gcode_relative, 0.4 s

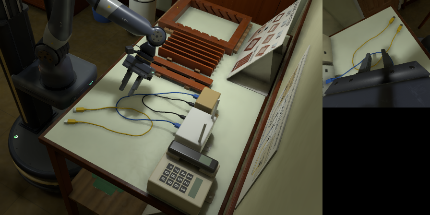R 460 -57 103, -12 -69 -71, -99 16 0, 32. Base. Camera 864 -737 923, -23 62 -75, 88 46 10

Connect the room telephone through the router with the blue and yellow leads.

G91 G1 X-34.7 Y-30.0 Z-1.2 A0.1 B-0.4 C-16.4 S31.9
